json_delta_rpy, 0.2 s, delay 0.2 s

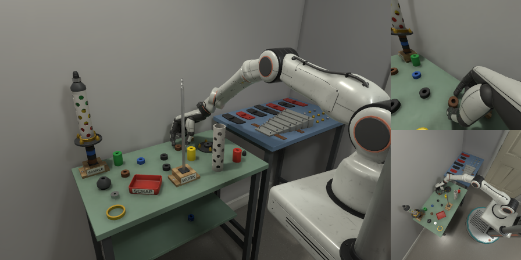R 810 216 748, -23 37 -90, 85 52 -1, 22, tips 21 36 176, 22 97 178, 9 61 106, -14 57 94, -30 56 85. Base. Camera -230 553 1330, 84 -34 -42, -38 -93 0

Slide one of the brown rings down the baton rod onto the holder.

{"arm": {"position": {"x": 0.1, "y": -0.5, "z": -1.1}, "grip": 0.10, "thumb": {"thumb_x": 0.1, "thumb_y": 1.7, "thumb_z": 0.0}, "index": {"index_x": 0.2, "index_y": -3.0, "index_z": 0.1}}}
